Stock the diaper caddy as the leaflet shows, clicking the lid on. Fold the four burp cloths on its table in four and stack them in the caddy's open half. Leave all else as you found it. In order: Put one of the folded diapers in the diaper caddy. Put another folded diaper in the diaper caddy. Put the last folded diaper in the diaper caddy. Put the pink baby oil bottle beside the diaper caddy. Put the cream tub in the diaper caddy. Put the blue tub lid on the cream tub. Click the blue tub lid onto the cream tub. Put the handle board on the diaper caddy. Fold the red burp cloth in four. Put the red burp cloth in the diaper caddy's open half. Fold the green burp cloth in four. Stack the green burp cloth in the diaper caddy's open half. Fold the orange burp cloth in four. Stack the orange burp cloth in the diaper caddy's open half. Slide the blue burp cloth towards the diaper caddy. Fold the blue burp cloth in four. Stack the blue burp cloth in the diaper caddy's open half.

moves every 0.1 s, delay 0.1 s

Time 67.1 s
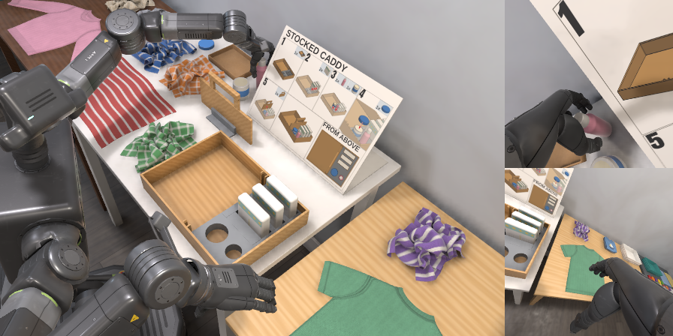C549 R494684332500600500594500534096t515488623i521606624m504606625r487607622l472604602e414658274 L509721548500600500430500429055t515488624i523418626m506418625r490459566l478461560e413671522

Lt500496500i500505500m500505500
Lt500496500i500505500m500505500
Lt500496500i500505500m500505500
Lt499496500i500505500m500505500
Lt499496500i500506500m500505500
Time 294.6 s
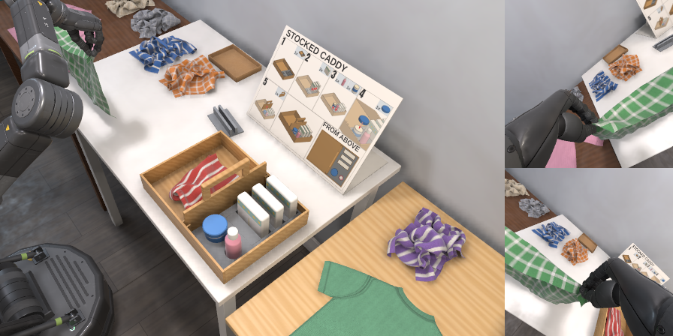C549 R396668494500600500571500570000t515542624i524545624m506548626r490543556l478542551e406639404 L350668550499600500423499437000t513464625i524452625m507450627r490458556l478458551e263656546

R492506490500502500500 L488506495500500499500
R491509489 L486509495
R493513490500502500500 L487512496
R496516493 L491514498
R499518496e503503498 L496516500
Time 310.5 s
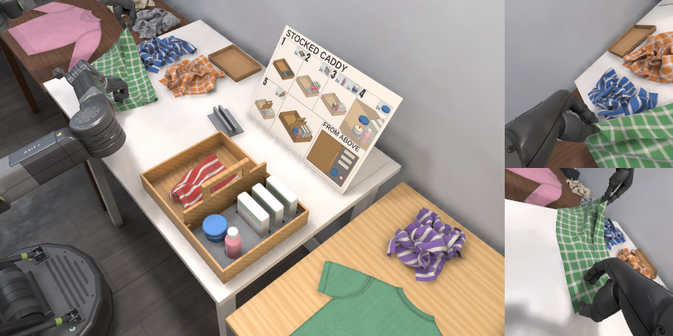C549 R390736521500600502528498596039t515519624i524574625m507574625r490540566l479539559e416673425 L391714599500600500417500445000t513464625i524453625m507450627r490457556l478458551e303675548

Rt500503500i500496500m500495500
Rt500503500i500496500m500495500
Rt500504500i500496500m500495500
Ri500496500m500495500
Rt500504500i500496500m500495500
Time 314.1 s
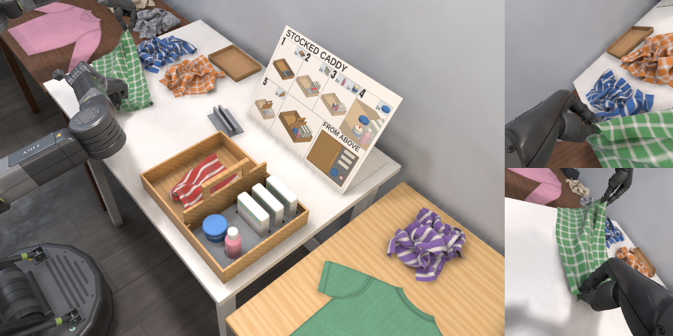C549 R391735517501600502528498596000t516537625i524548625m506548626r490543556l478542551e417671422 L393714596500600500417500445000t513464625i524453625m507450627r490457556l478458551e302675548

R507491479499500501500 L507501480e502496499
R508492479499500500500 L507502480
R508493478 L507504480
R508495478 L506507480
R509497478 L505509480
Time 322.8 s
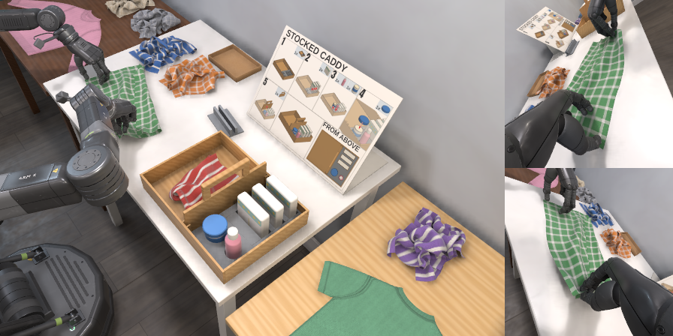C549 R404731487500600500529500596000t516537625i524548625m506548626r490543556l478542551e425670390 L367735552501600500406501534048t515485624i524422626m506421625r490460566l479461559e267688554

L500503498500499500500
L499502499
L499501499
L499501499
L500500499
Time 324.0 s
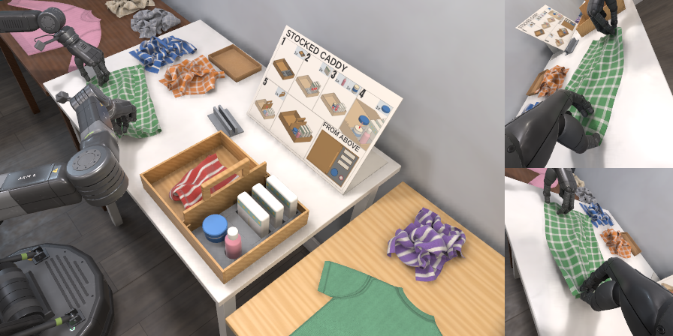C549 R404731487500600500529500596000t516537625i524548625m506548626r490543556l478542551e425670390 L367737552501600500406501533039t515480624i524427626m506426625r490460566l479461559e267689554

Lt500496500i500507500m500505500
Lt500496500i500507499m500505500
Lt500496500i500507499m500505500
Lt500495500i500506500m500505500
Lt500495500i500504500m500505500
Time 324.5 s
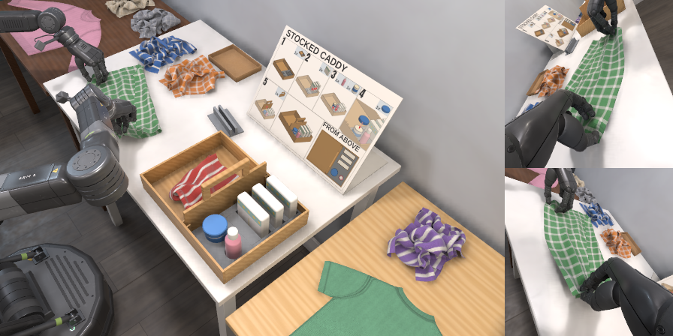C549 R404731487500600500529500596000t516537625i524548625m506548626r490543556l478542551e425670390 L367737552501600500406501533026t515476624i524437625m506434625r490460566l479461559e267689554

Lt500495500i500505500m500505500
Lt500495500i500506500m500505500
Lt501495500m500505500
Lt501494500i499506500m500505500
Lt500494500i499506500m500505500
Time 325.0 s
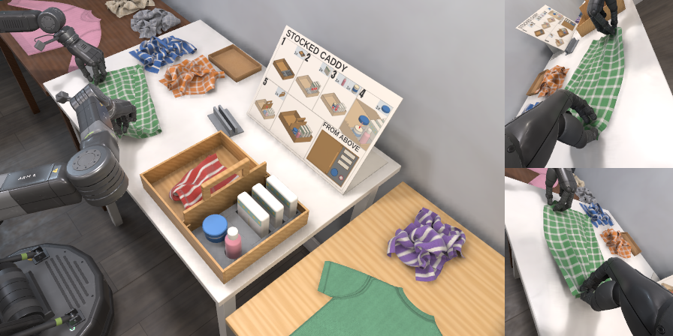C549 R404731487500600500529500596000t516537625i524548625m506548626r490543556l478542551e425670390 L367737552501600500406501533012t515470625i524444626m506441625r490460566l479461559e267689554

Lt500494500i500507499m500505500
Lt500494500i500507498m500505500
Lt500494500m500506500
Lt500493499m500506499
Lt501491497i498503499m500504498
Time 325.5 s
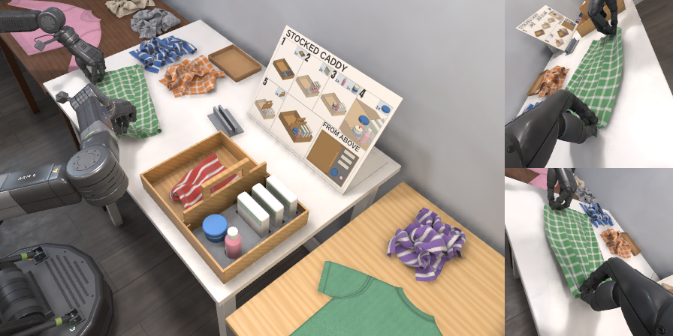C549 R404731487500600500529500596000t516537625i524548625m506548626r490543556l478542551e425670390 L367736552501600500406501533000t515464625i525451625m506448626r490460566l479461559e267689554

Lt503476491i496511496m499511494r500500498l500499498
Lt505464482i493517492m498517489r500500497l501500497
Lt506460479i493519491m498519488l501500497
Lr500500497l501499497
Lt506461479m498519488r500500497l501500498
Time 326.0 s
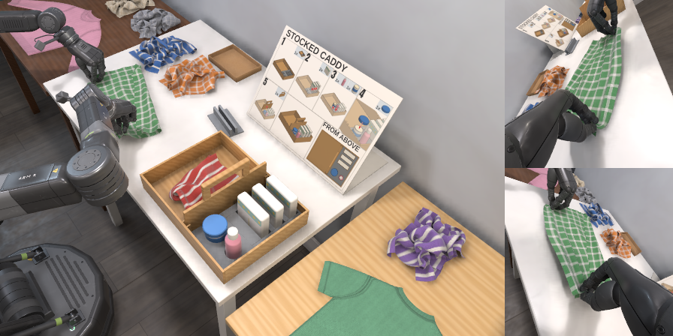C549 R404731487500600500529500596000t516537625i524548625m506548626r490543556l478542551e425670390 L367737552501600500406501533000t514462625i525453625m506449626r490460563l479461557e267689554

Li493518491l500500498
Lt506461479r500500497l500500498
Lm498520488l500500498
Lr500499497l500499498
Lt506460479
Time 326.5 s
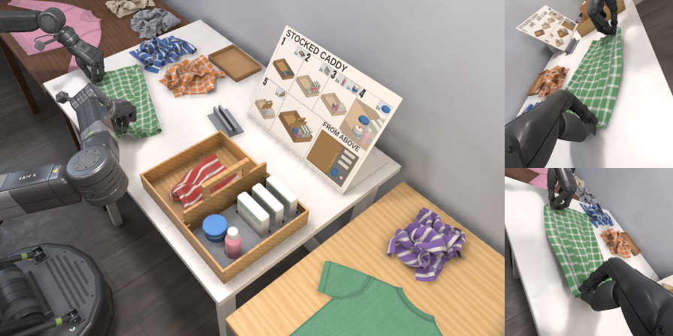C549 R404731487500600500529500596000t516537625i524548625m506548626r490543556l478542551e425670390 L367737552501600500406501533000t514461625i524452625m506449626r490460559l479460553e267689554

Lr500499498l500499499
Ll500499499
R500496500 L499496499r500499499
R500492500 L499491499500499500500l500499499
R500485501500499500500 L499484499500497500500r499499499
R500480502e497489501 L498477498500496500500r499499499e498488499
R500474504500498500500e496486502 L498470497500496500500e498490499
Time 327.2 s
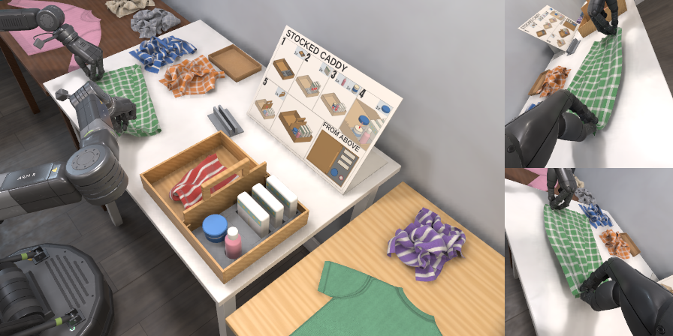C549 R404729488500600500528500596000t516537625i524548625m506548626r490543556l478542551e424669390 L367734552501600499405501531000t514461625i524452625m506449626r490458556l478458551e267688554

R500471504 L498466497500496500500e500486499
R500470504500498500500 L497467498500495501500
R500470504 L497465498501495501500r500499500
R499469504 L497465498501495501500
R499469502500499500500e495487501 L496465497500495500500
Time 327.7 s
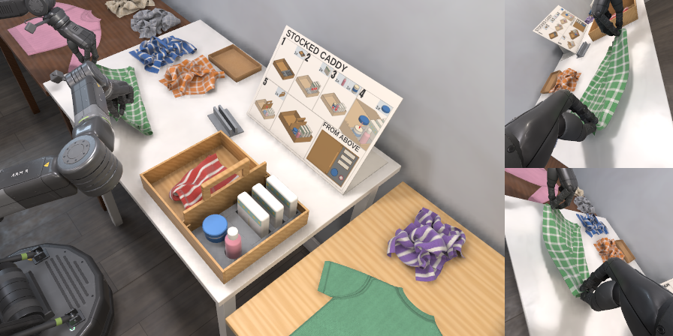C549 R404715490500600500526500597000t516537625i524548625m506548626r490543556l478542551e422663391 L365718552500600500403500523000t514461625i524453625m506449626r490457556l478458551e266681554

R499468501e495487500 L495465498500494500500
R498468501500498500500e495488501 L494465498500494500500
R498469502e495489503 L494465497500494500500
R498470501500499500500e495490504 L494467497500495500500
R498468501500499500500e495490503 L493466497500495500500
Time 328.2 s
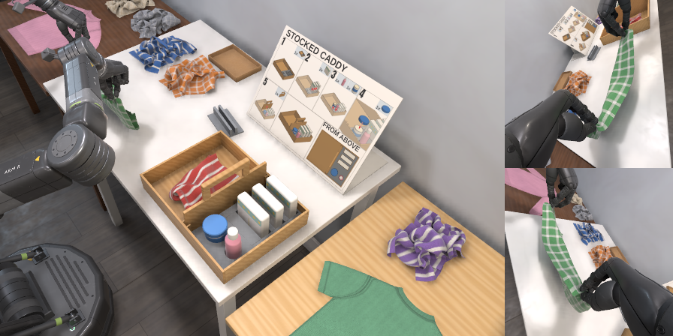C549 R403699492500600500523500597000t516537625i524548625m506548626r490543556l478542551e420656392 L363701551500600500401500513000t514461625i524453625m506449626r490457556l478458551e265675553

R498469500e494489503 L493466497500495501500
R497468499500499500500e494489503 L492466496500495501500
R496469498e494489503 L491467495500495500500
R495468498e493488502 L489467493500495500500
R494470497e493489503 L488469492501496500500
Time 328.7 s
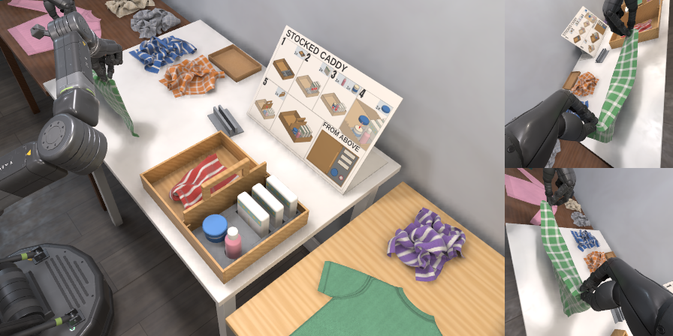C549 R402684492500600500522500598000t516537625i524548625m506548626r490543556l478542551e417651393 L359684550500600499400500504000t514461625i524453625m506449626r490457556l478458551e265668551

R494472497e494491502 L489472492501496500500
R494477497e494491502 L490476493500497500500
R496483497e495493501 L493482495500498500500
R497488498e496494501 L495488496
R499493498e499498500 L498494497
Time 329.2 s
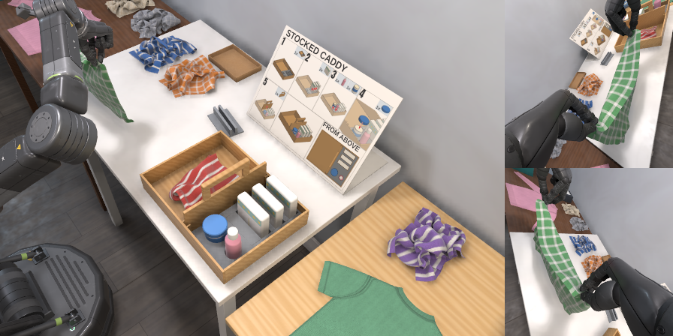C549 R399672492500600500522500598000t516537625i524548625m506548626r490543556l478542551e413645394 L354672547500600500400500498000t514461625i524453625m506449626r490457556l478458551e264663549

L499497498
hold
hold
hold
hold
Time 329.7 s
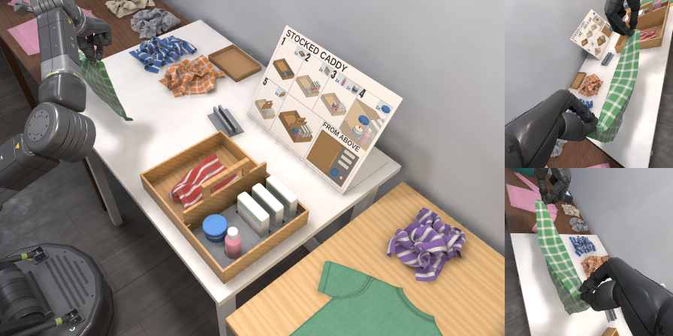C549 R399670491500600500522501598000t516537625i524548625m506548626r490543556l478542551e413645395 L353670547500600500400500498000t514461625i524453625m506449626r490457556l478458551e264663549

hold
hold
R500499498
hold
hold
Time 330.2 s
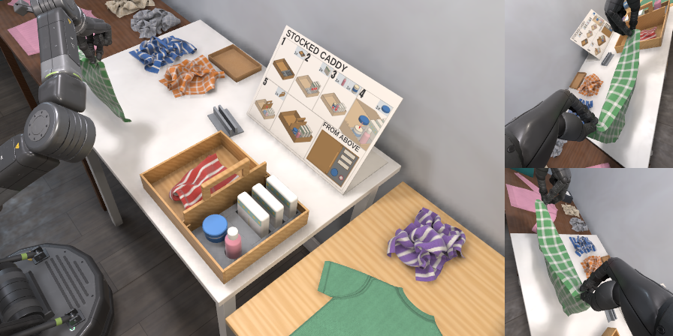C549 R399670491500600500522500598000t516537625i524548625m506548626r490543556l478542551e413645395 L353670547500600500400500498000t514461625i524453625m506449626r490457556l478458551e264663549

hold
hold
hold
hold
hold
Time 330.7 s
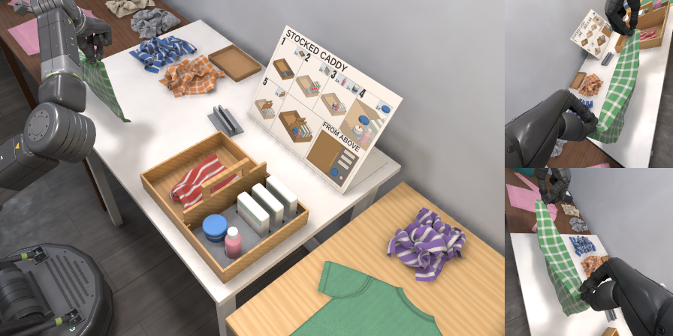C549 R399670491500600500522500598000t516537625i524548625m506548626r490543556l478542551e413645395 L353670547500600500400500498000t514461625i524453625m506449626r490457556l478458551e264663549

hold
hold
hold
hold
hold
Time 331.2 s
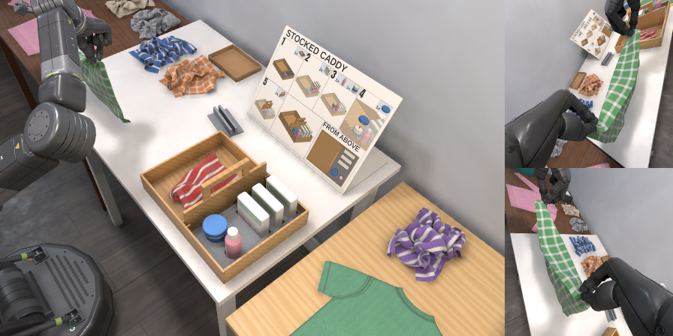C549 R399670491500600500522500598000t516537625i524548625m506548626r490543556l478542551e413645395 L353670547500600500400500498000t514461625i524453625m506449626r490457556l478458551e264663549

hold
hold
hold
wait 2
L499499498500499500500
R498500497 L498500497
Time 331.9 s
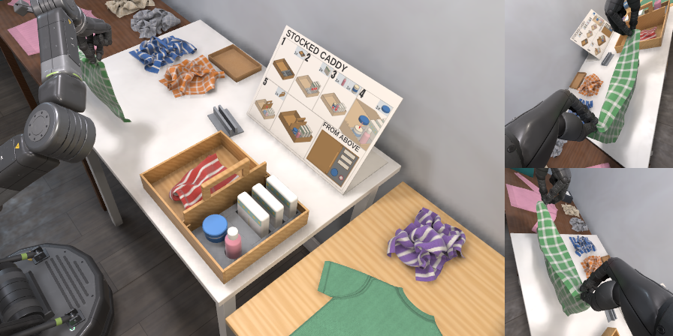C549 R399670491500600500522500598000t516537625i524548625m506548626r490543556l478542551e413645395 L353670547500600500400500498000t514461625i524453625m506449626r490457556l478458551e264663549

R496502495 L496501496
R493504493501501500500 L494503493500499500500
R490506491 L491506490500498500500
R488509489500502500500 L488508488500498500500
R487511488500502500500 L487510488500497500500
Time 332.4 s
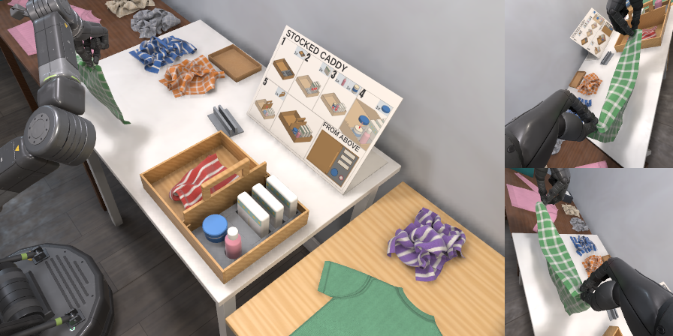C549 R397672489500600500523500597000t516537625i524548625m506548626r490543556l478542551e413645392 L351672544500600500400500496000t514461625i524453625m506449626r490457556l478458551e261664549

R488513489500502500500 L488512489
R490515491500502500500 L491514491500498500500
R495516495e501502496 L496515495
R500517499500501500500e502503498 L501516499500499501500e495504500
R506515504 L506516503
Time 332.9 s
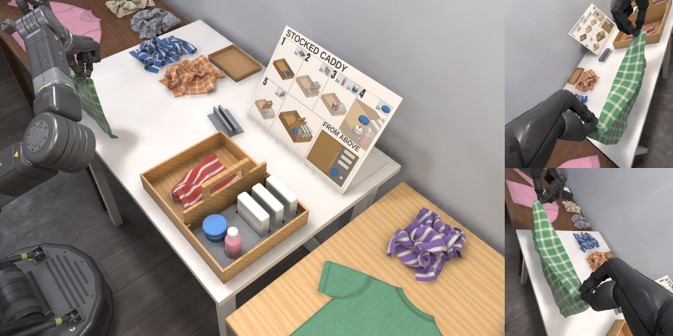C549 R391679485500600500526500597000t516537625i524548625m506548626r490543556l478542551e414646389 L346679540500600500400500492000t514461625i524453625m506449626r490457556l478458551e255668549

R510514507 L510514506
R513512509 L513512509
R515510511 L515509512
R516508512 L516508512
R517507512 L516507512
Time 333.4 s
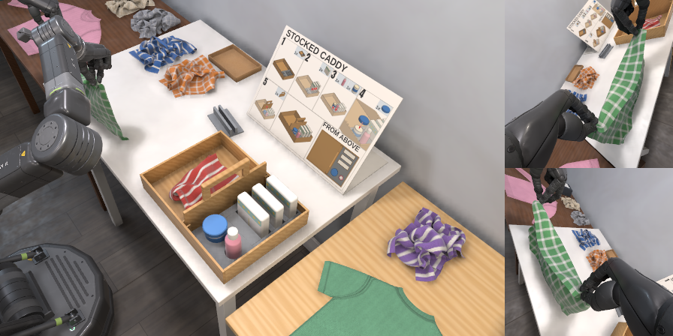C549 R397686490500600500527500596000t516537625i524548625m506548626r490543556l478542551e416649392 L351686544499600500400499492000t514461625i524453625m506449626r490457556l478458551e257670550

R516507512 L516507512
R516509512e502506510 L516508512
R516510512e502506509 L515510512
R516511511e502506509 L515511511
R515511511 L515511511
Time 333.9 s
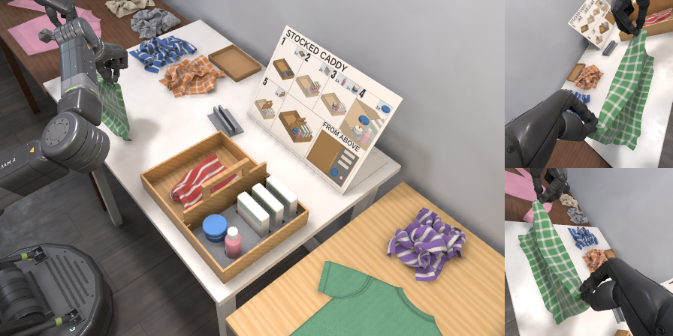C549 R405691496500600500526500596000t516537625i524548625m506548626r490543556l478542551e418653396 L360691551499600500400499492000t514461625i524453625m506449626r490457556l478458551e263670551

R514512510 L514511510
R514513510 L514512511
R514513511 L514513511e512501501
R515512511 L514513510
R514512511 L514512510
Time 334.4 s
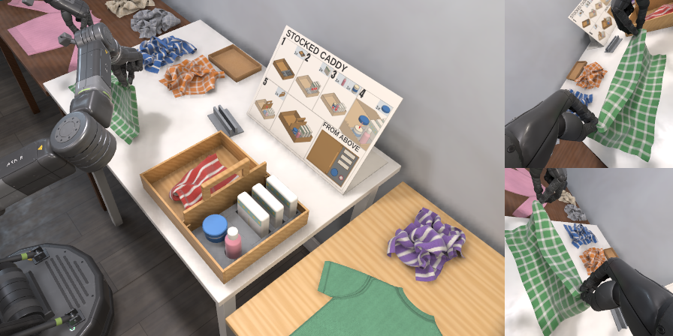C549 R413698503500600500526500596000t516537625i524548625m506548626r490543556l478542551e419657401 L367698558499600500400499492000t514461625i524453625m506449626r490457556l478458551e269672552

R513512510 L514512510
R514513510 L514512511
R514513510 L514512510
R514513510e500508511 L514513510
R514513510e500506511 L514513510
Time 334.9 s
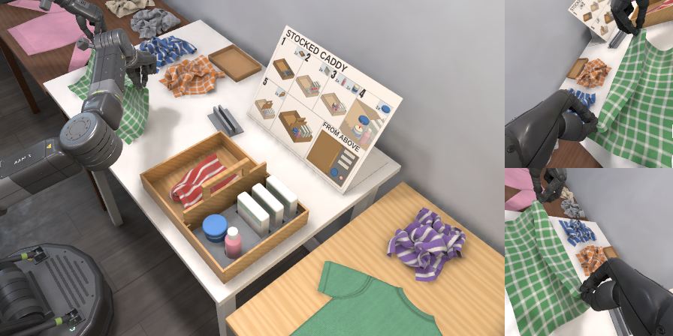C549 R420705509500600500526500596000t516537625i524548625m506548626r490543556l478542551e420663407 L374705564499600500400499492000t514461625i524453625m506449626r490457556l478458551e275674553

R514513510 L513513511
R513512511 L514513510
R513512510 L513512510e514504499
R512511509 L512511508e512502498
R510509507 L510508507
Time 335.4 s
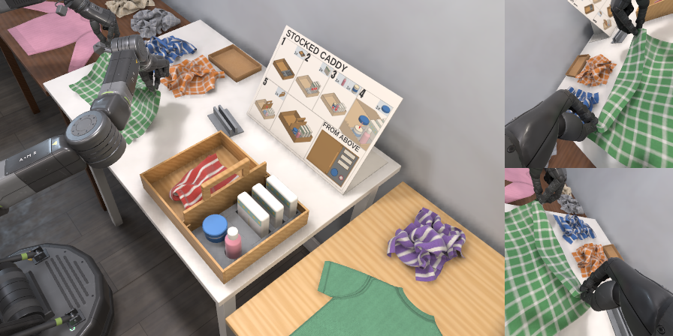C549 R427712515500600500526500596000t516537625i524548625m506548626r490543556l478542551e419667412 L382712570499600500400499492000t514461625i524453625m506449626r490457556l478458551e283677553

R507507504 L507507504
R505505502 L505504503
hold
hold
hold
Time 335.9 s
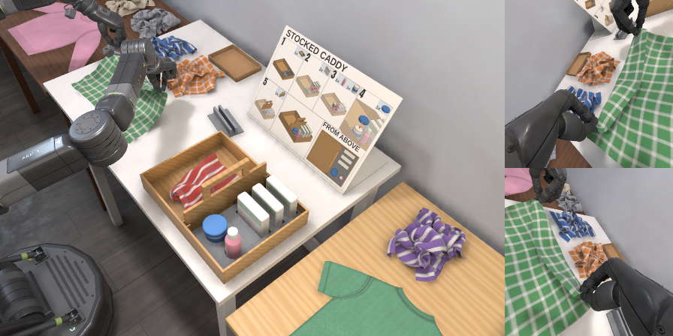C549 R431716518500600500526500596000t516537625i524548625m506548626r490543556l478542551e419669415 L385716573499600500400499492000t514461625i524453625m506449626r490457556l478458551e287677553

hold
hold
R500499499
R499499498 L499499498500500499500
R498500497501500500500 L497499496
R496500495 L495500494500500499500
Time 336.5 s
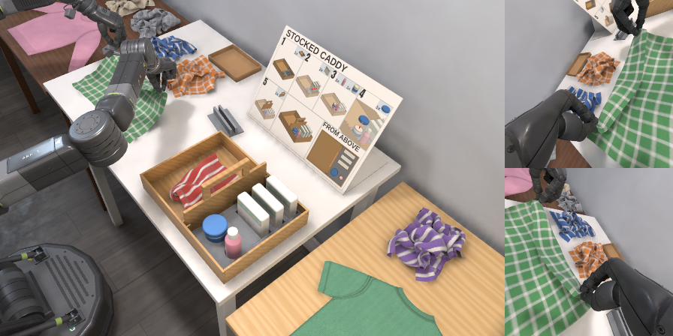C549 R431716518500600500526500596000t516537625i524548625m506548626r490543556l478542551e419669415 L385716572500600500400500492000t514461625i524453625m506449626r490457556l478458551e286678553

R494501492502499499500 L493500491500500498500
R492501490503499499500 L490502489500500497500
R491502488503499499500 L487502487501500497500
R490503488503499500500 L486502486501500497500
R490503487503499500500 L486502485500500497500
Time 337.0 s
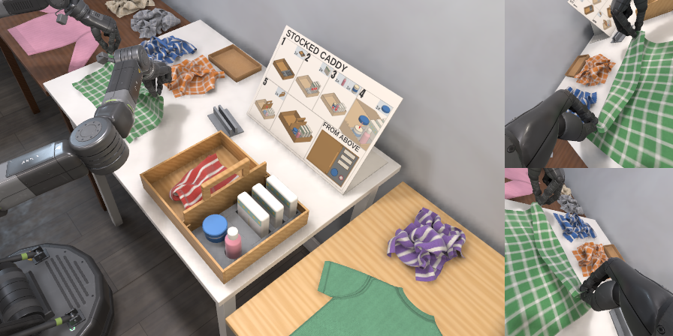C549 R427717514501600504525495597000t516537625i524548625m506548626r490543556l478542551e421669410 L381717568504600501400504492000t514461625i524453625m506449626r490457556l478458551e279679554

R489504487503499499500 L487503485500500496500
R489504487504499499500 L487504485500500496500
R489505487504499499500 L487505486500500496500
R489506487504499499500 L487506486500500496500
R489508487504499499500 L487507487500500496500
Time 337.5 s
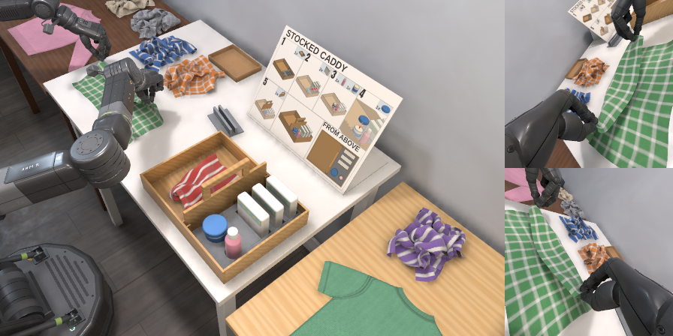C549 R422720508503599511523489597000t516537625i524548625m506548626r490543556l478542551e423670401 L374720561511599501401511492000t514461625i524453625m506449626r490457556l478458551e268682554

R489509487505500499500 L488509487500500495500e481504498
R489509487505500499500e503504485 L488509487500500495500
R489510487505500499500e502503487 L488509488501500495500
R489510488505500499500e503507486 L488510488501500495500
R488511488505500499500e503511488 L488511488500500495500
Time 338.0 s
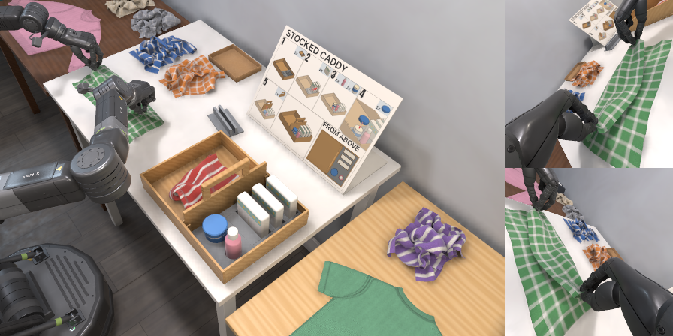C549 R417725502505598519523480595000t516537625i524548625m506548626r490543556l478542551e425672394 L368725555520598502402520492000t514461625i524453625m506449626r490457556l478458551e258685553

R489512488504500499500e503512489 L488512489500501495500
R490511489504500499500 L489511490500501495500
R490512490504500499500 L489512491500500496500
R491510491504500499500 L491510492500500497500
R493508493503500500500 L493508493501500497500
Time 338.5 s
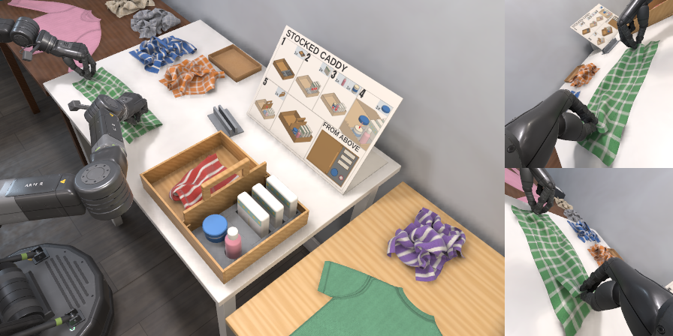C549 R411731498507596526522473594000t516537625i524548625m506548626r490543556l478542551e427678388 L363731550527596502404527492000t514461625i524453625m506449626r490457556l478458551e249688551

R495505495502500500500 L495505495
R497503496 L497502496500500499500
L498500498
R499499499
hold
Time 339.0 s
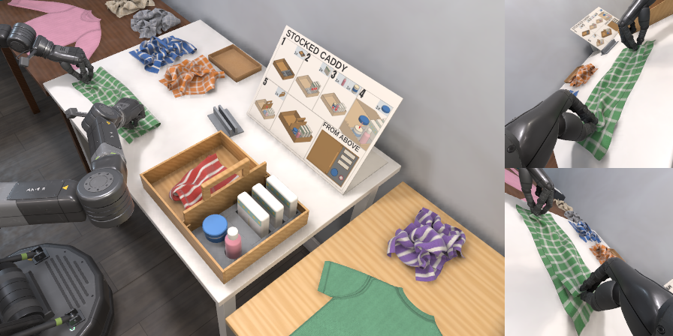C549 R410733496507596529522471593000t516537625i524548625m506548626r490543556l478542551e427682385 L361733549530595502405530492000t514461625i524453625m506449626r490457556l478458551e246690549

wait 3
R500499498
R499499497 L498499498
R498499496 L496499498
R497499495 L495499497
R497499494501500500500 L495499497
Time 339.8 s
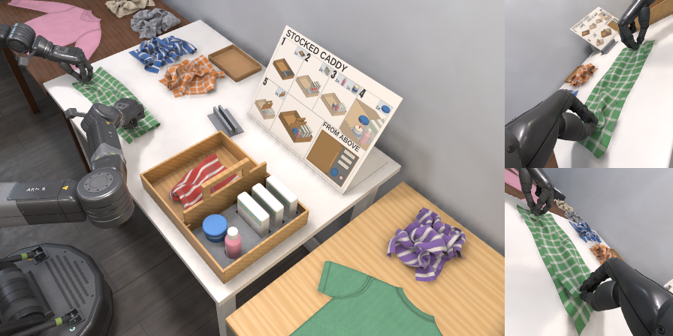C549 R409733496507596529522471593000t516537625i524548625m506548626r490543556l478542551e427682385 L361733549530595502405530492000t514461625i524453625m506449626r490457556l478458551e245690549

R497500494 L495499497
R498500495 L496499498
R498499496 L497498498
R499499497
L499499499
